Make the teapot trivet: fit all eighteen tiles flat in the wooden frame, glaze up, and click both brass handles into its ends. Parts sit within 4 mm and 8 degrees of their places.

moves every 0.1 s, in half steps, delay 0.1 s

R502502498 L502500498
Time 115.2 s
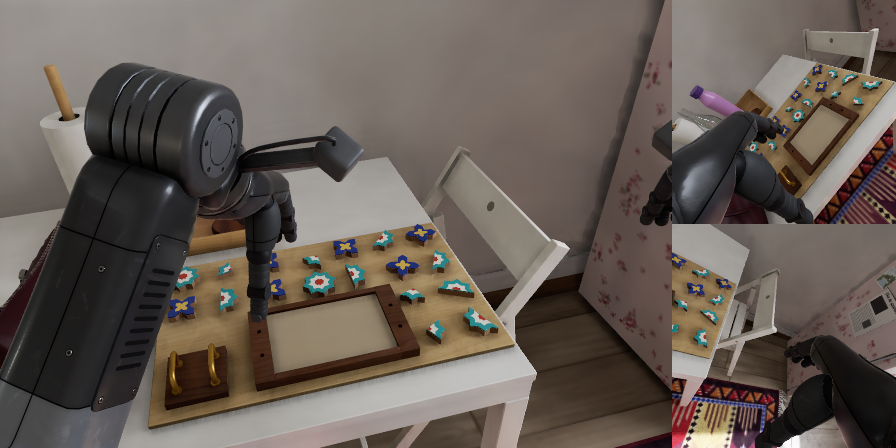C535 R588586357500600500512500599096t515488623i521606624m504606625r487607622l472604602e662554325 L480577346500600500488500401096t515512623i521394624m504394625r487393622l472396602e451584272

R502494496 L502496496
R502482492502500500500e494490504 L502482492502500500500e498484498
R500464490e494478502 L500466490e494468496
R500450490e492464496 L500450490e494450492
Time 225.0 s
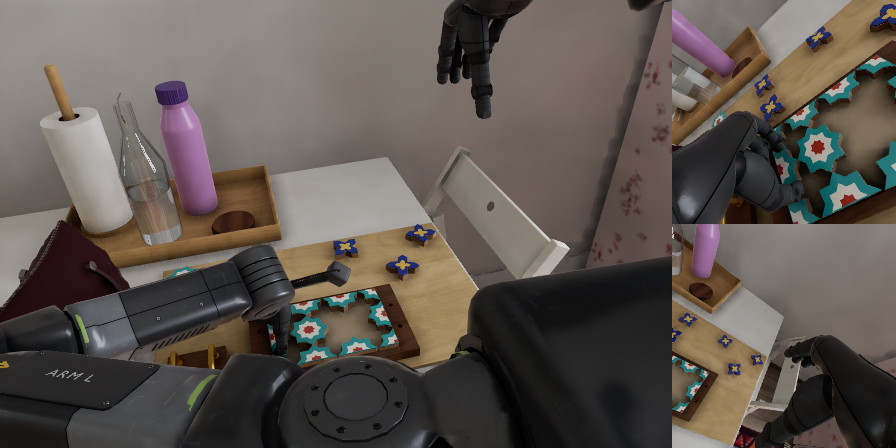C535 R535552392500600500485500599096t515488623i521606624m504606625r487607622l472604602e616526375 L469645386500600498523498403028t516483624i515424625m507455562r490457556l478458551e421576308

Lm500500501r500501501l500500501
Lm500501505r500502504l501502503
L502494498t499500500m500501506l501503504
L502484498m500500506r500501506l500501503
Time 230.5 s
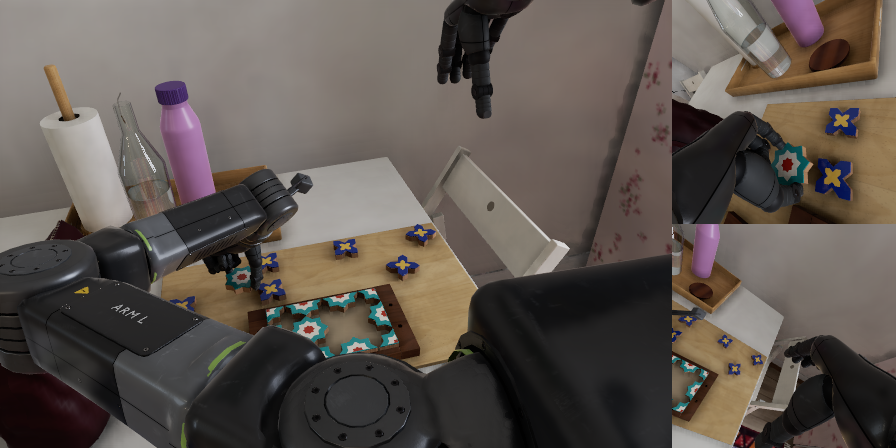C535 R535552392500600500485500599096t515488623i521606624m504606625r487607622l472604602e616525375 L454637412499600500580501440029t515484624i515424626m507455563r490458556l478458551e431574332

L604502452500518498500
L602500454500518500500
L602500452498518500500
L602500452498518500500e522502532
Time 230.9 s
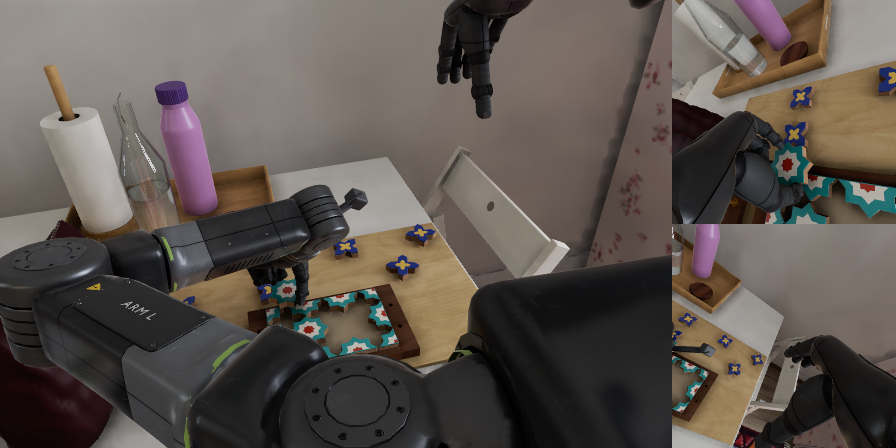C535 R535552392500600500485500599096t515488623i521606624m504606625r487607622l472604602e616525375 L474637402499600501572501431029t515484624i515424626m507455563r490458556l478458551e432576334

L596504454500520498500e526504532
L584508462500520500500e524504530
L566512468498518500500e520508524
L546514478498514500500e516506518
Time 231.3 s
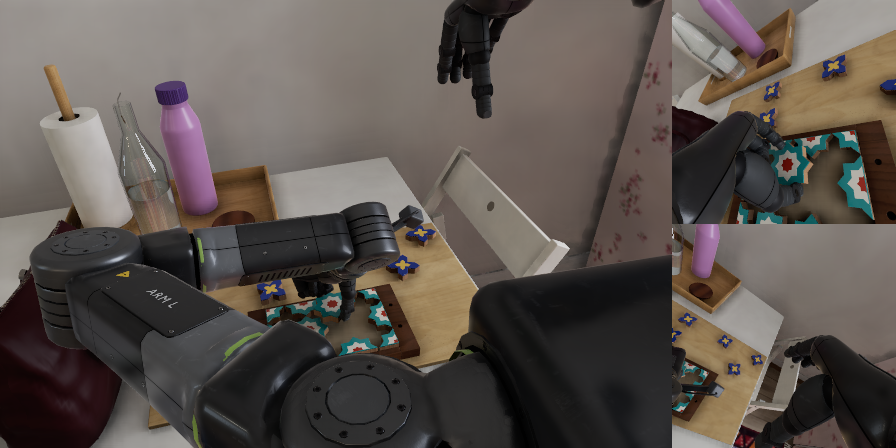C535 R535552392500600500485500599096t515488623i521606624m504606625r487607622l472604602e615525375 L494638393499600500561501421029t515484624i515424626m507455563r490458556l478458551e438577341

L524512486500508500500
L512506494500504498500
hold
hold
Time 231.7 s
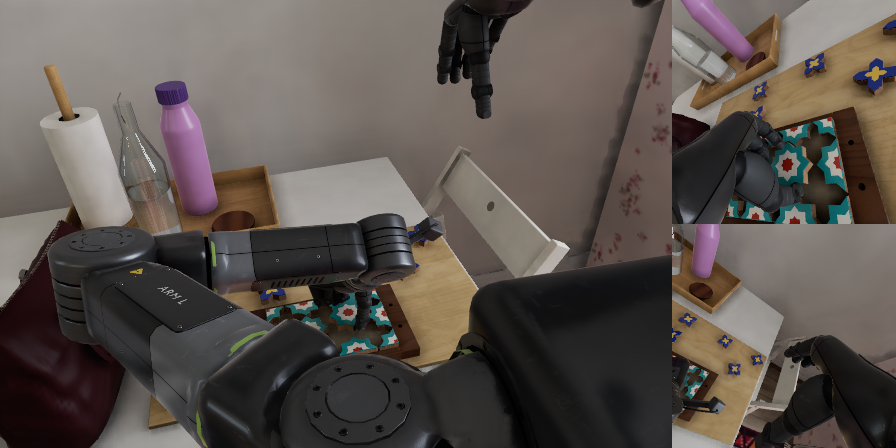C535 R535552392500600500485500599096t515488623i521606624m504606625r487607622l472604602e615525375 L497640392500600500558500418029t515484624i515424626m507455563r490458556l478458551e439578342

hold
L500506500
L500514500
L500520498
L500518498
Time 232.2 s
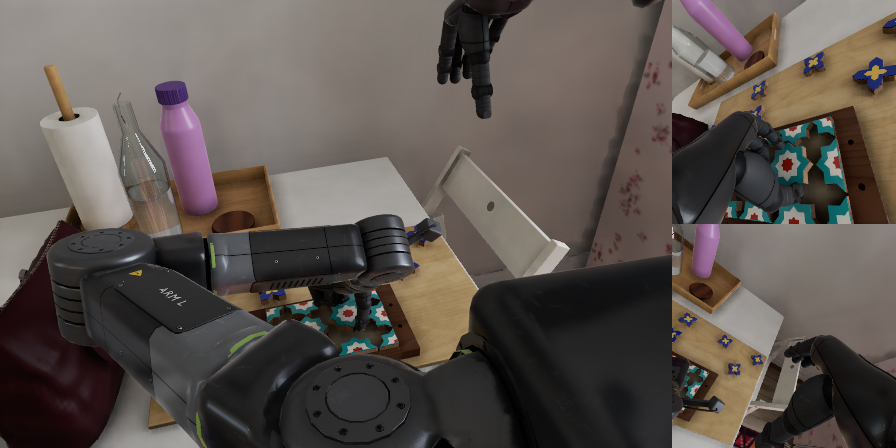C535 R535552392500600500485500599096t515488623i521606624m504606625r487607622l472604602e615525375 L497641392500600500558499418029t515484624i515424626m507455563r490458556l478458551e439579342

L502514498
L502512498
L502510498502502500500
hold
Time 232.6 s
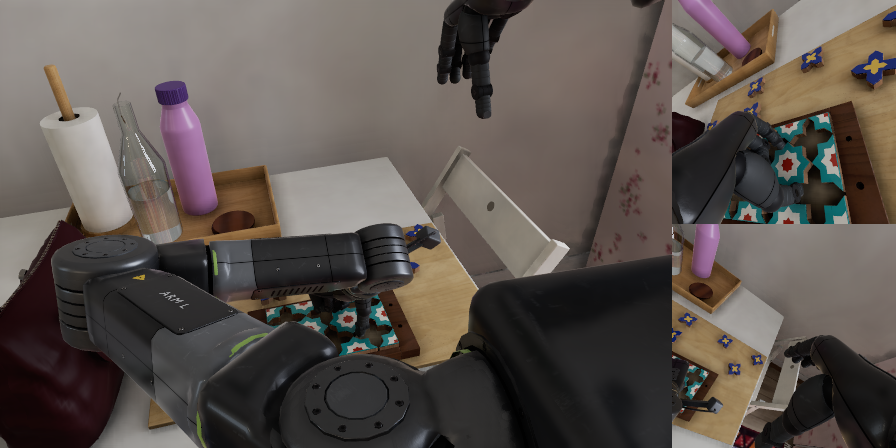C535 R535552392500600500485500599096t515488623i521606624m504606625r487607622l472604602e615525375 L497644392500600500558500418029t515484624i515424626m507455563r490458556l478458551e439581342

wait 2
L502502500t500495499i500505499
Lt500499500i500501500
Lt500501500i500499500
Lt500501500i500498500
Lt500502500i500498500
Lt500503500i500497500
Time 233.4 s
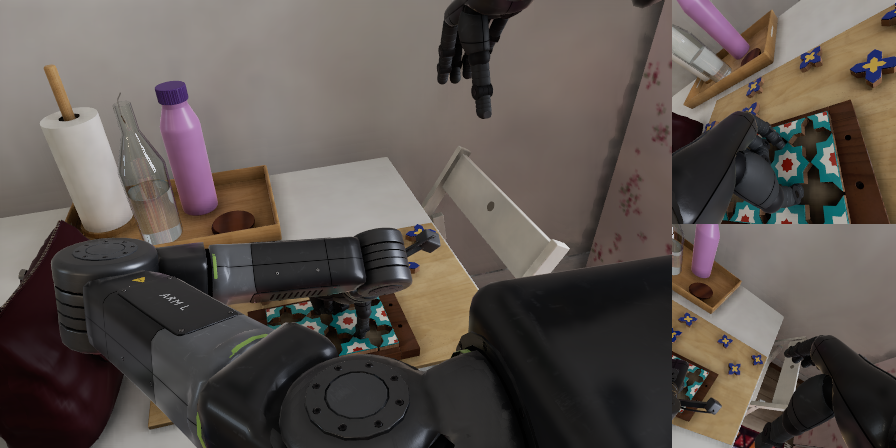C535 R535552392500600500485500599096t515488623i521606624m504606625r487607622l472604602e615525375 L497645392501600500557500418032t515486624i515421626m507455563r490458556l478458551e439581342

hold
Lt500501500m500501505r500502503l500501501
L502494498t500499500m500500506r500502506l501502505
L502484498m500500506r500500505l500502504
L502470498i500501500m500500506r500500503l500500504
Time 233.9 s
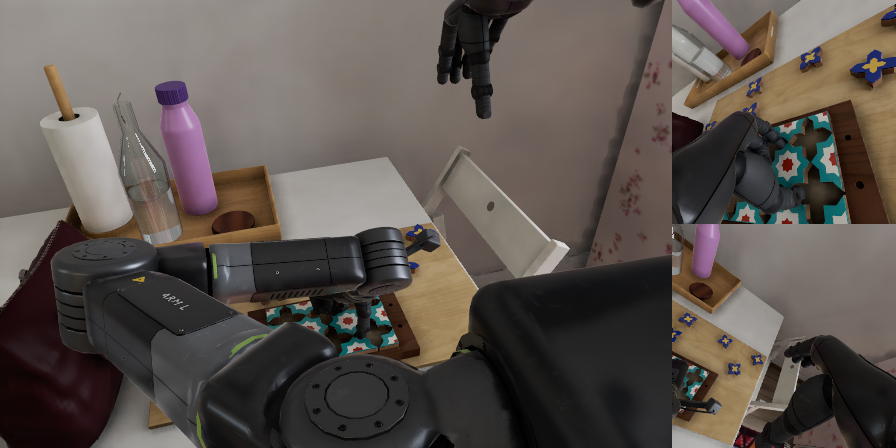C535 R535552392500600500485500599096t515488623i521606624m504606625r487607622l472604602e615525375 L497644392501600500557500418035t515487624i515419626m507456568r490460560l478460554e439581342

L502462498r500500502l501501504
L502466498m500500503r500500502l501501504
Lr500500502
Lm500500501r500500502
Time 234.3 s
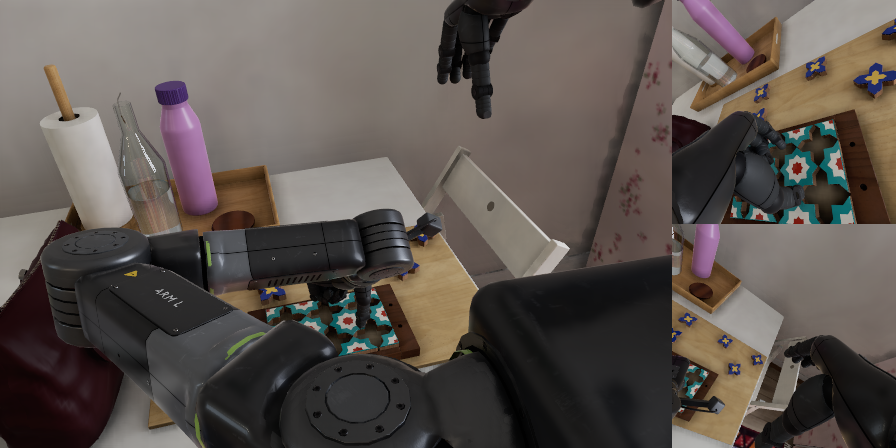C535 R535552392500600500485500599096t515488623i521606624m504606625r487607622l472604602e615525375 L497637392501600501557500418034t515487624i515420626m507456573r490459564l479461559e438578342

Lr500500502
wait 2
Lt500503500i500496500
Lt500510501i500488501
Lt500519500i500480499
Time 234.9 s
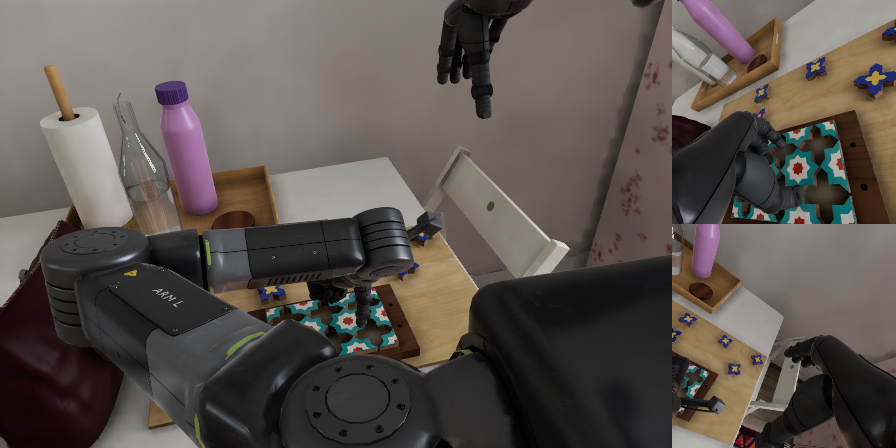C535 R535552392500600500485500599096t515488623i521606624m504606625r487607622l472604602e615525375 L497637392500600500557500418040t515490625i515415626m507456574r490460566l479461559e438578342

Lt500521499i500480498
Lt500515498
hold
hold
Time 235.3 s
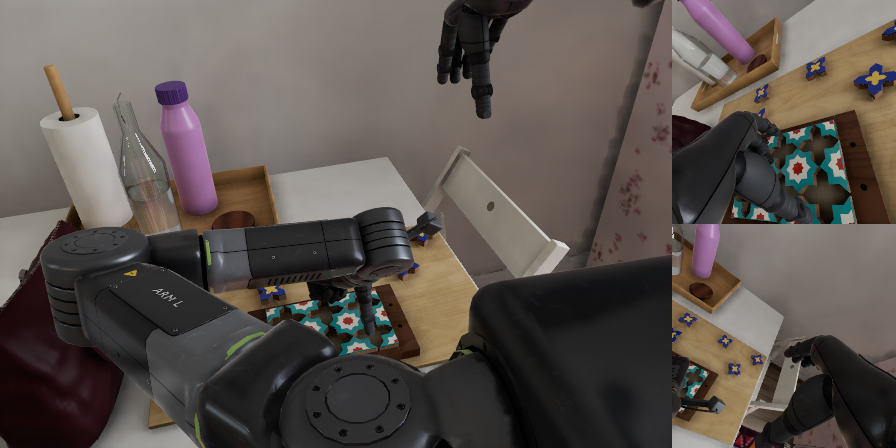C535 R535552392500600500485500599096t515488623i521606624m504606625r487607622l472604602e615525375 L497637392501600500557500418071t515512623i515395624m507456574r490460566l479461559e438578342

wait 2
L498500500500498502500i500502501
L488502502500488502500t500495501i500511501e502492504
L476502504500476500500t500489501i500517498e500492502
L454504508500468500500t500487501i500513496
L430506514500464500500t500489499i500511489
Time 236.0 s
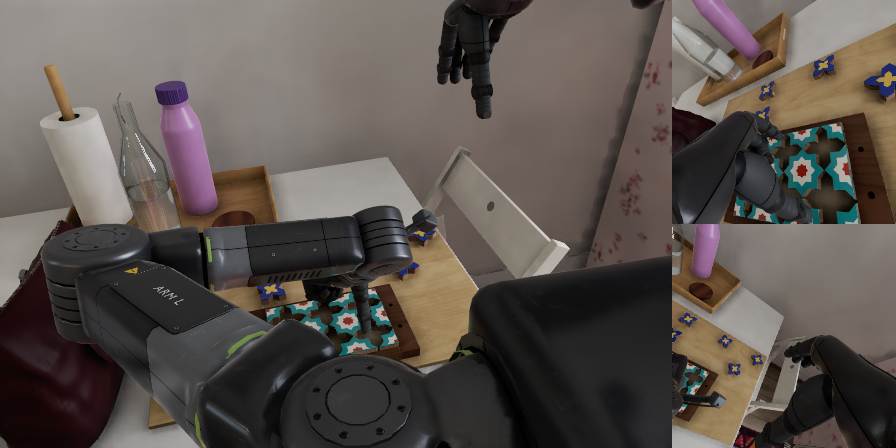C535 R535552392500600500485500599096t515488623i521606624m504606625r487607622l472604602e615526375 L493638392500600500565500424056t515504624i515410624m507456574r490460566l479461559e438577341

L412508518500462500500t500490493i501511485
L404510520500460500500t501488485i502511488
L400510520500460500500t501490484i501503494e480494472
L400510520500462502500t501490489i501502499e482490476
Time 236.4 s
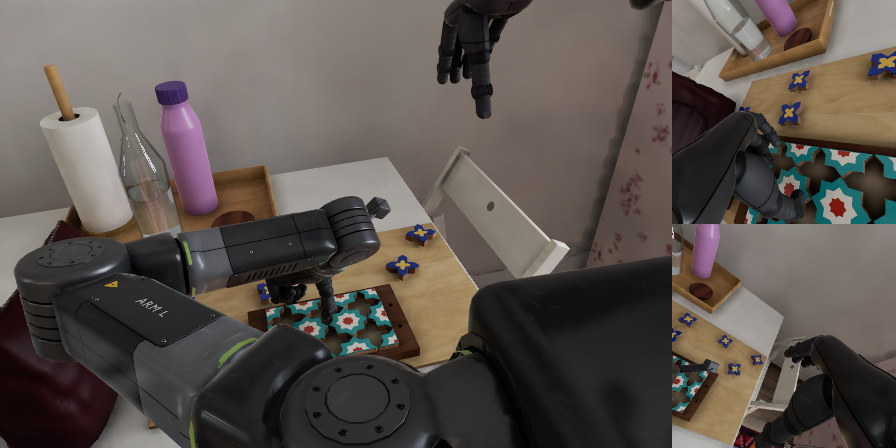C535 R535552392500600500485500599096t515488623i521606624m504606625r487607622l472604602e615525375 L478639396500600500581500442035t516490617i516423609m507456574r490460566l479461559e434578336

L400506522500462502500t499500501i500503500
L400508520500460502500t499499503i501506499m500500498r500500499l500500499
L398508520500460500500t500498498i500501500m499500500r500500501l501500500
L400510520500460500500t501494495i500501499m500500499r500500499
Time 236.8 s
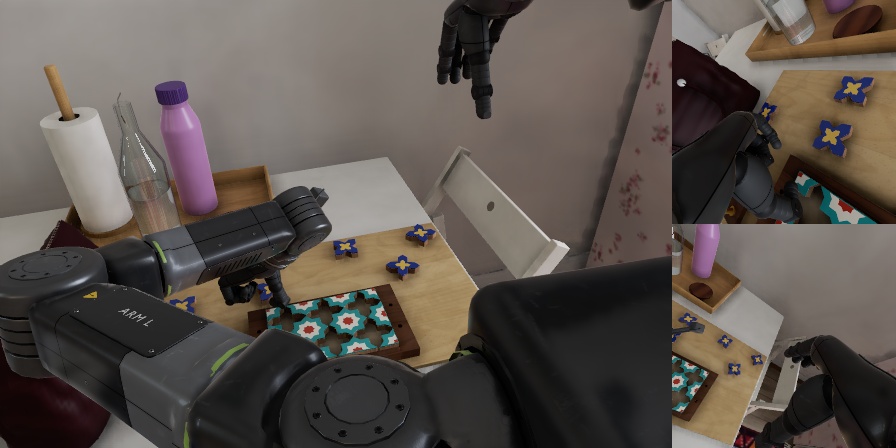C535 R535552392500600500485500599096t515488623i521606624m504606625r487607622l472604602e616526375 L457640400500600500594500466028t516484611i517427608m507456574r490460565l478461559e431577332

L400510520500462502500t501493496i500502499m500500497r500500497l501500498e500498500
L402512520500462502500t500499499i500499500m500500501r500500501l500500501e506498508
L414514518502462502500l500500501e510502514
L426518516502462502500r500500502
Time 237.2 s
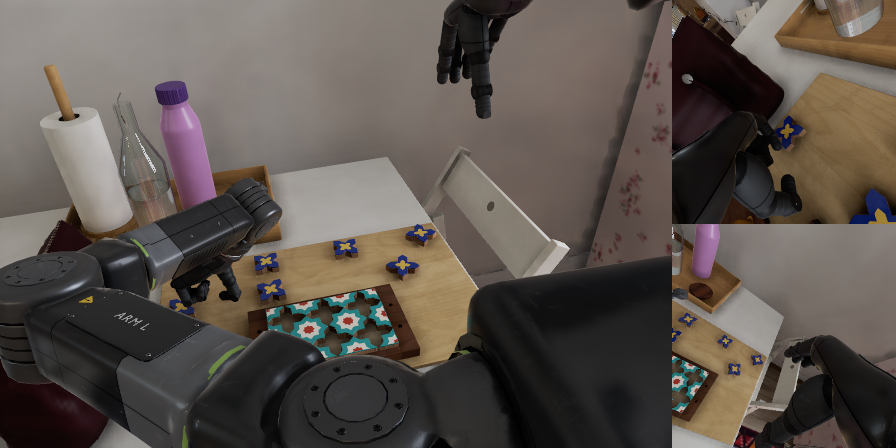C535 R535552392500600500485500599096t515488623i521606624m504606625r487607622l472604602e616525375 L436643404500600499600500493020t517478606i517429607m506456572r490460564l479461558e431578332

L448522510500466502500
L466518506500472502500
L486510502
hold
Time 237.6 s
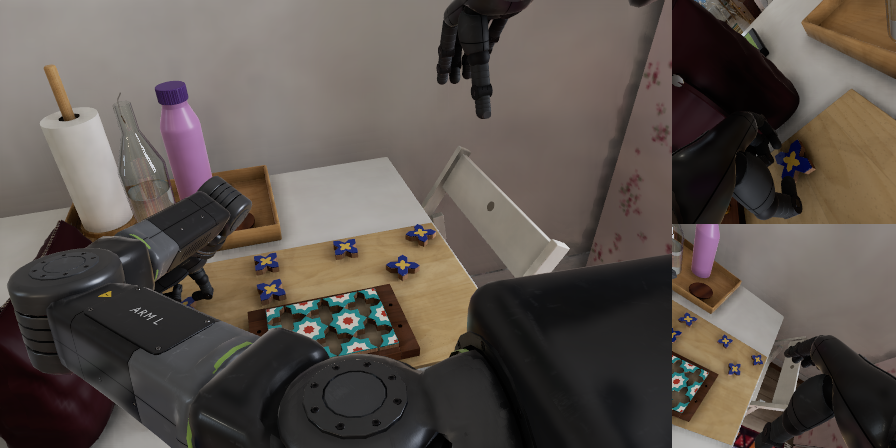C535 R535552392500600500485500599096t515488623i521606624m504606625r487607622l472604602e616525375 L424646407500600499599500516023t516479606i517427607m506456574r490460566l479461560e434580336

L502500498502500500500
hold
hold
L502508500
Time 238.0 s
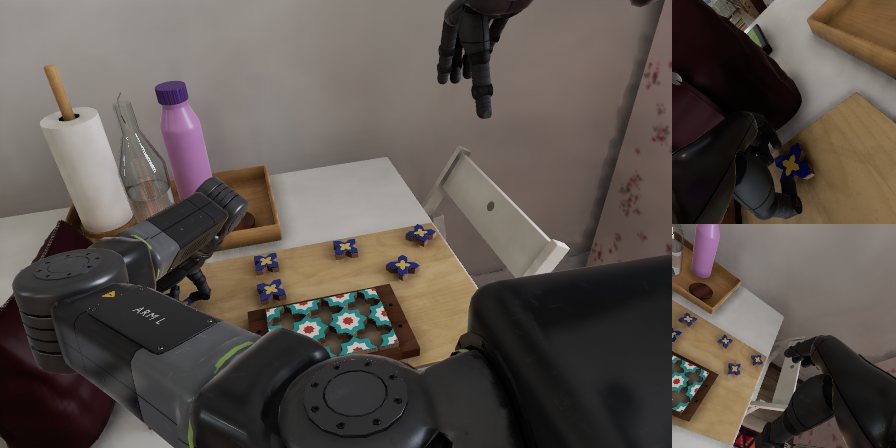C535 R535552392500600500485500599096t515488623i521606624m504606625r487607622l472604602e616525375 L424647407500600500598500519023t516480606i517427607m506456574r490460566l479461560e434580336

L502518500
L502522500
L502518498
hold
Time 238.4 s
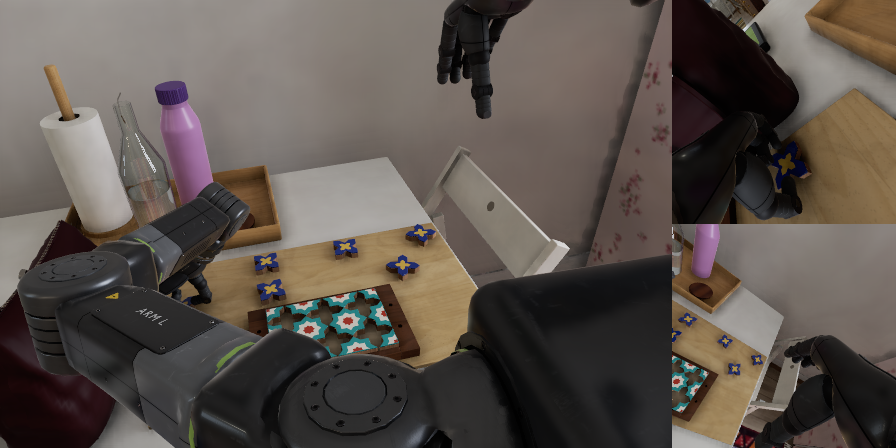C535 R535552392500600500485500599096t515488623i521606624m504606625r487607622l472604602e616525375 L424650407500600500598500519023t516480606i517427607m506456574r490460566l479461560e435582336

hold
hold
Lt500497500i500502500
Lt501495500i500505500
hold
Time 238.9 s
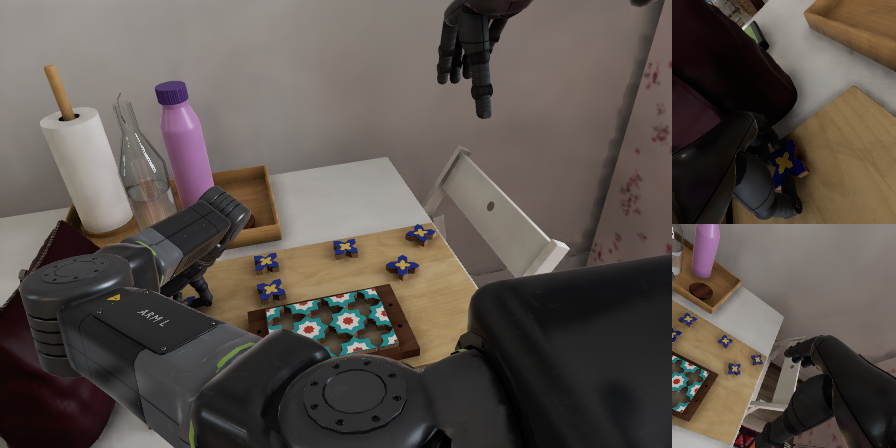C535 R535552392500600500485500599096t515488623i521606624m504606625r487607622l472604602e616525375 L424651407500600500598500519021t516478606i517428607m506456574r490460566l479461560e435582336

Li501505500
Lt500503500i500500501
Lt499500499i500502499m500500499r500500499l500500499
Lt500497499i501504498m500500497r500500497l500500497
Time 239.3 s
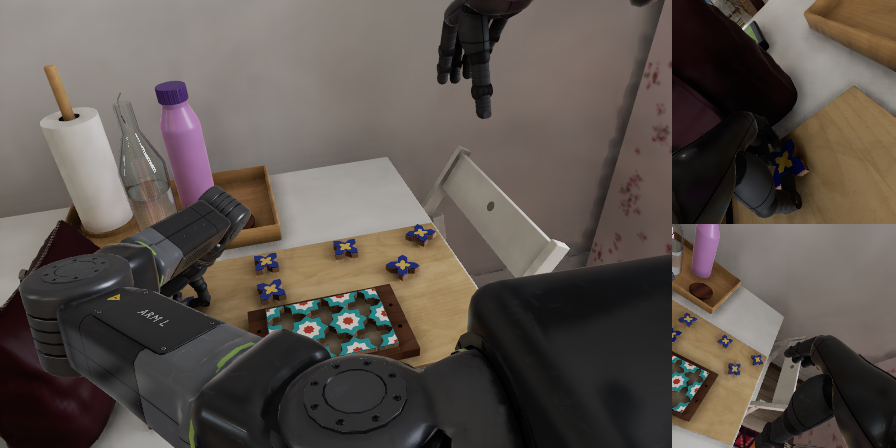C535 R535552392500600500485500599096t515488623i521606624m504606625r487607622l472604602e616525375 L424651407500600500598500519018t517477606i517431608m506456574r490460566l479461560e435582336

Lt500497499l501500497
Li500502499m500500497r500500497
L502492500t500500499i500501500m500500497r500500497l501499498
L502482500m500500497
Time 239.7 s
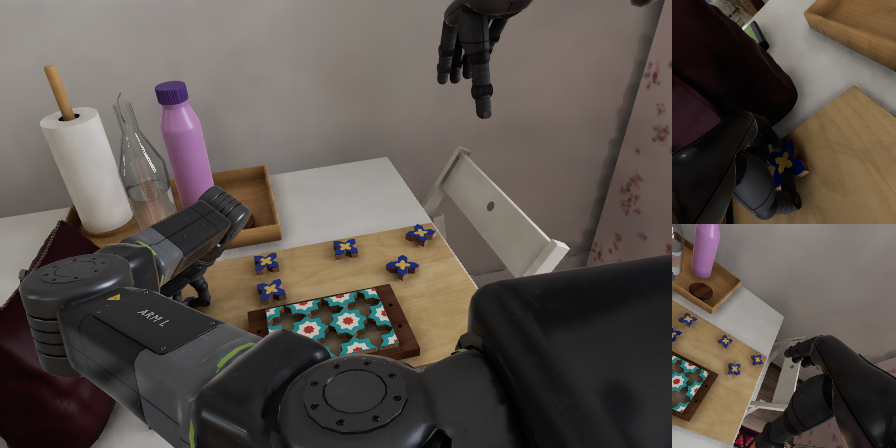C535 R535552392500600500485500599096t515488623i521606624m504606625r487607622l472604602e616525375 L424651407500600500598500519017t517476606i517432607m506456570r490460563l479461556e435582336

L506470498500504500500t500501500r500499498l500499499
L514464494500510500500t500498500i500503499
L532460490500520500500
L554462484500530500500e482474480
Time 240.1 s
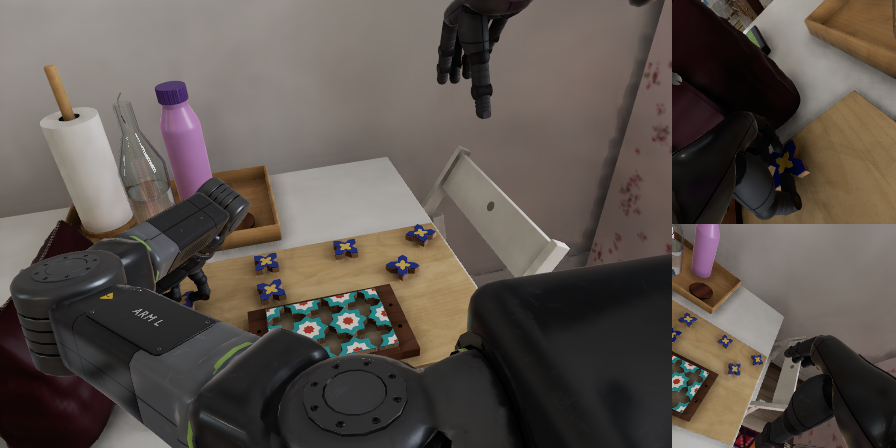C535 R535552392500600500485500599096t515488623i521606624m504606625r487607622l472604602e616525375 L425645407500600500599500514017t517476606i517432607m506456568r490459560l479460555e433579334

L578474478500536500500
L592488474500536500500
L600498472500536500500
L602500470498536500500
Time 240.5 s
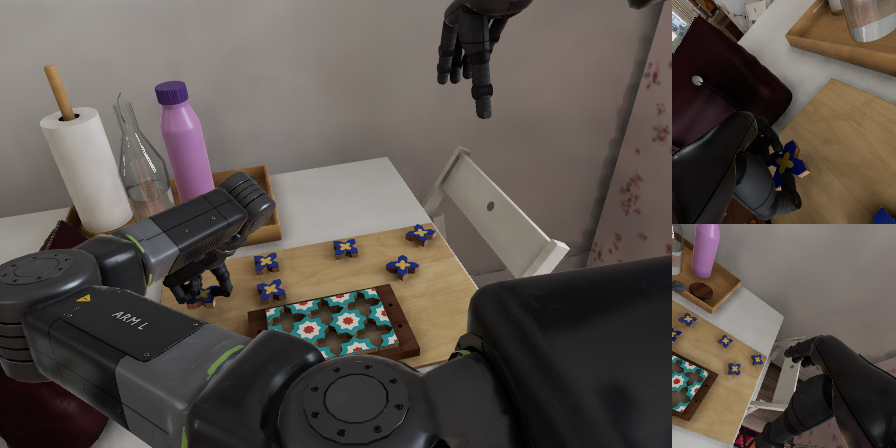C535 R535552392500600500485500599096t515488623i521606624m504606625r487607622l472604602e616525375 L441640402500600500599500490017t517476606i517432608m506456568r490459560l479460555e430577331

L604500470498536500500e504498506
L602502470500536500500e506498510
L590506472500536500500e506498510
L578512476500536498500
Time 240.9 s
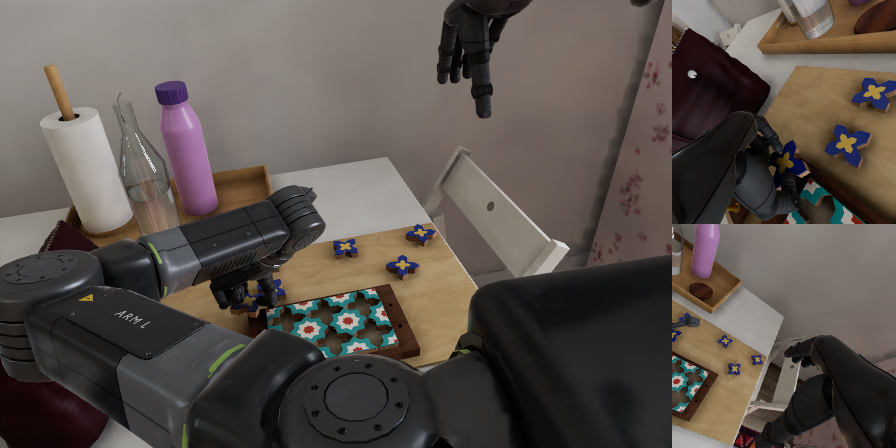C535 R535552392500600500485500599096t515488623i521606624m504606625r487607622l472604602e616525375 L461640397499600500594501465017t517476606i517432608m506456568r490459560l479460555e432578332

L554512486500530498500
L536512490498524500500
L518508494500514500500
hold
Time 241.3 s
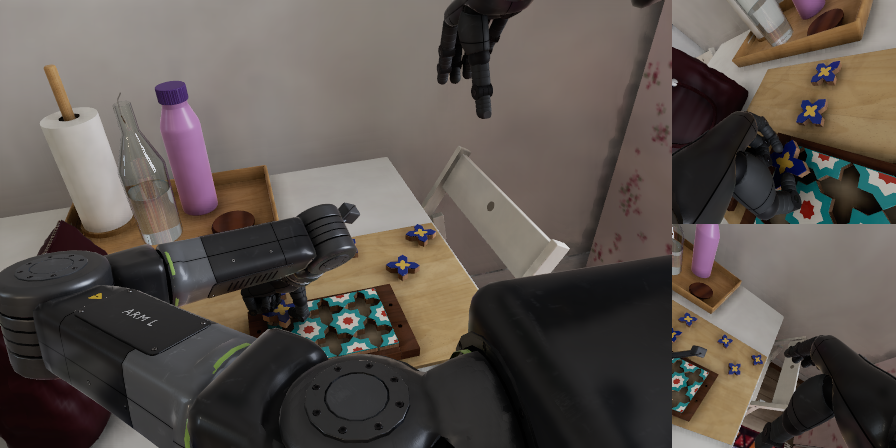C535 R535552392500600500485500599096t515488623i521606624m504606625r487607622l472604602e615525375 L471642394499600500585500448017t517476606i517432608m506456568r490459560l479460555e432579333

hold
hold
L500504500504504502500
L498506500508508504500
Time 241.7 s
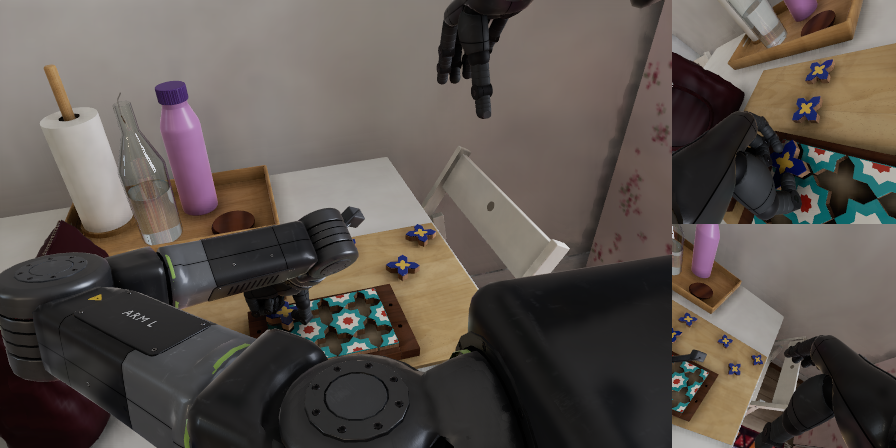C535 R535552392500600500485500599096t515488623i521606624m504606625r487607622l472604602e616525375 L471643394499600501584501446017t517476606i517432608m506456568r490459560l479460555e432579332

L500510498
L502510498
L502510498502500500500
L502514498
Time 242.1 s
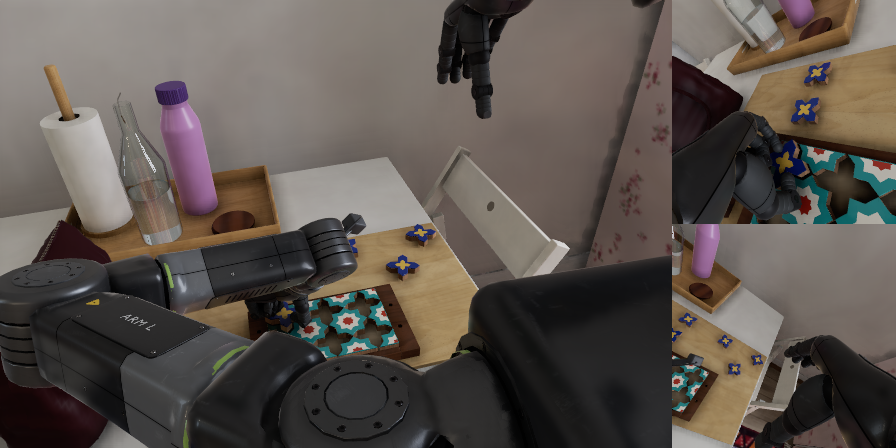C535 R535552392500600500485500599096t515488623i521606624m504606625r487607622l472604602e616525375 L471644394498600504583504444017t517476606i517432607m506456568r490459560l479460555e431579331

L502514498t500498499l500500499
L502514498i501504499m500500499r500499499
Lt500497499m500500498r500499498l500499498
Li501505499m500500497r500499498
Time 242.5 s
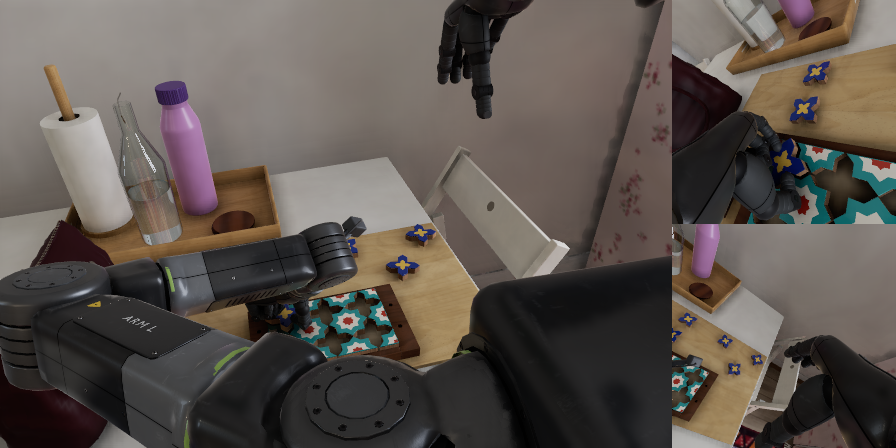C535 R535552392500600500485500599096t515488623i521606624m504606625r487607622l472604602e615525375 L471645394498600505583504444017t517475606i517431607m506456567r490458559l478459554e431580331

Lm500500497r500499498l500499498
Lr500499498
Lm500499498
L502506498
L502502498
L502498498
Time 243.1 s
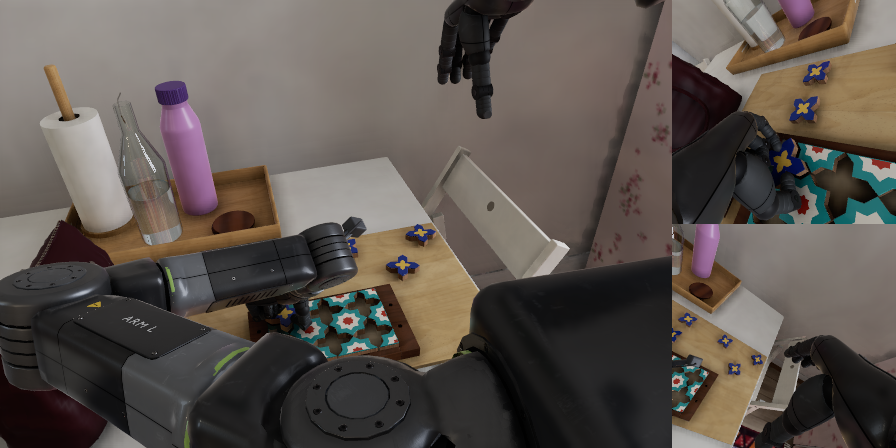C535 R535552392500600500485500599096t515488623i521606624m504606625r487607622l472604602e615526375 L471645394498600505583504444017t517475606i517431607m506455563r490457557l478458552e431580331

L502492498
L502490498r499500499l500500499
Lt500499499i500503499m500500501r499500500l501500500
L502498498m500501503r500501502l501501502
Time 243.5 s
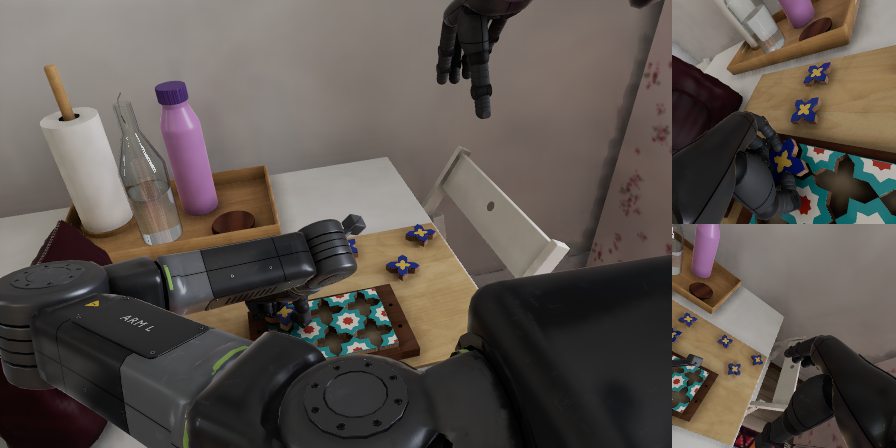C535 R535552392500600500485500599096t515488623i521606624m504606625r487607622l472604602e616525375 L471644394498600504583504444017t517475606i517431608m506455563r490457556l478458551e431580331

hold
Lm500501503r500501502l500501502
hold
L504502498500502496500
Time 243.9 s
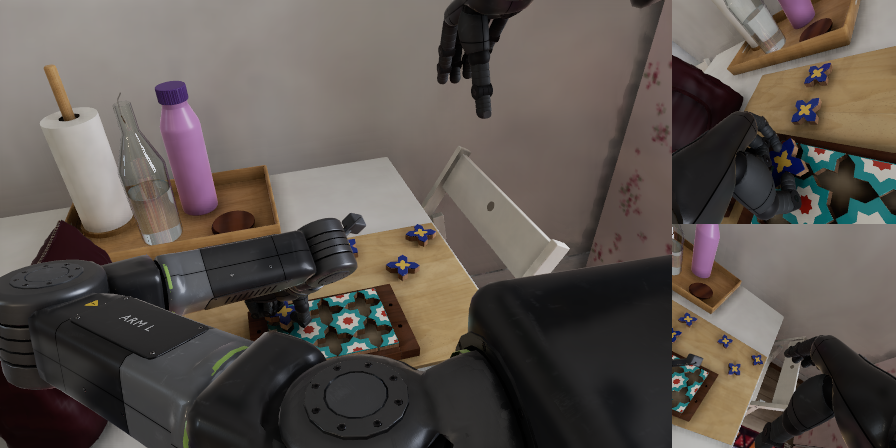C535 R535552392500600500485500599096t515488623i521606624m504606625r487607622l472604602e616525375 L471643394498600504583504444017t517475606i517431608m506456567r490459559l478460554e431579331

L506504498502502494500
L504504498502502494500
L502504500
L502506500
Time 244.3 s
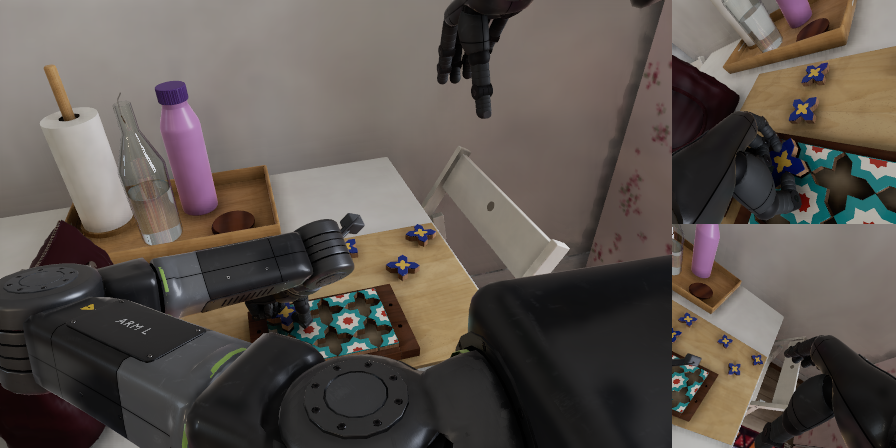C535 R535552392500600500485500599096t515488623i521606624m504606625r487607622l472604602e616525375 L471644394502600505582502443017t517475606i517431608m506456567r490459559l478460554e430580330

L502508500
L502508498
L502508498
L502506498
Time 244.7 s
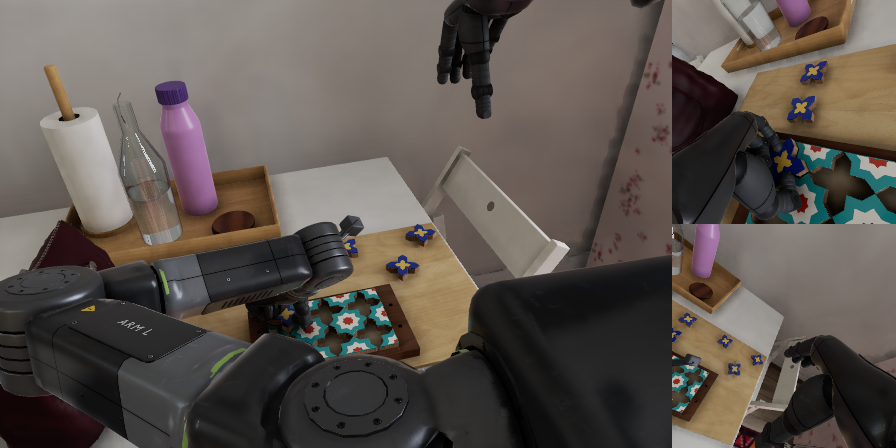C535 R535552392500600500485500599096t515488623i521606624m504606625r487607622l472604602e616525375 L471645394502600505582501443017t517475606i517431608m506456567r490459559l478460554e430580330

L502504498
hold
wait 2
Li501502500
Lt499500500i500501500
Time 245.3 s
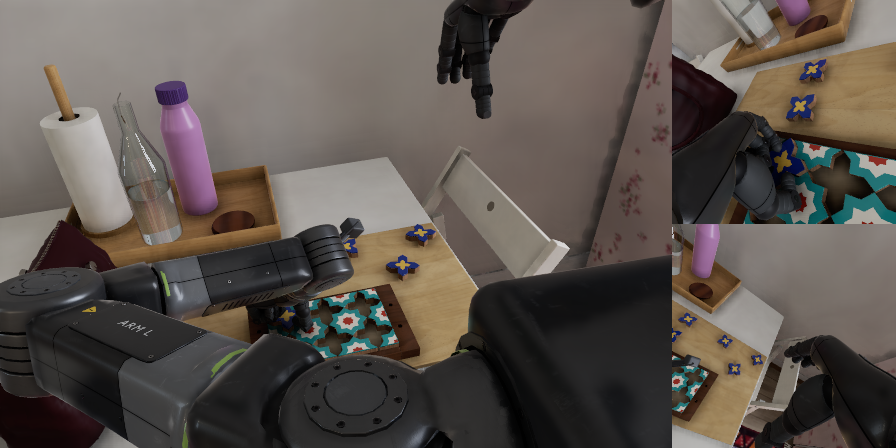C535 R535552392500600500485500599096t515488623i521606624m504606625r487607622l472604602e616525375 L472646394502600505582501443017t517475606i517431608m506456567r490459559l478460554e431581330

Lt500501500i500499500
Lt500502500i500498500
Lt500503500i500497499
Lt499503500i499496500m500500501r500500501l500500501
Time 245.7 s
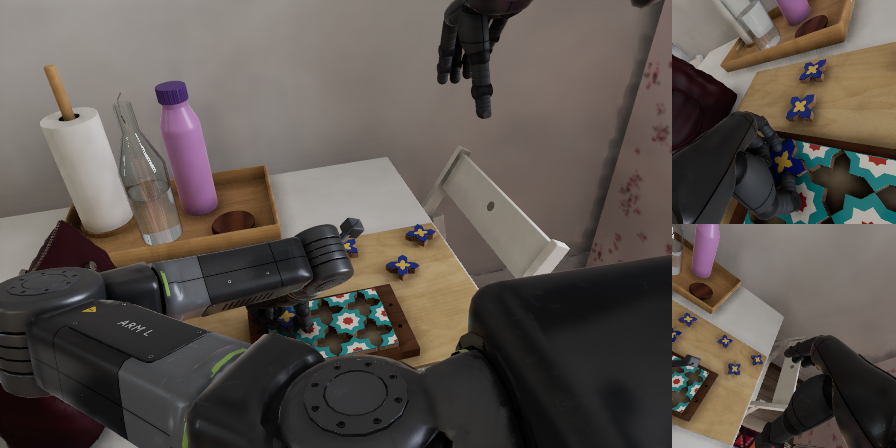C535 R535552392500600500485500599096t515488623i521606624m504606625r487607622l472604602e616525375 L472646394502600505582501443019t517477606i517430608m506456567r490459559l478460554e431581330

Lt500502500i499497500m500500504r500500502l501501502
Lm500500505l501502503
L502496500m500500505r500500502l501501503
L502486500r500500502e498484502
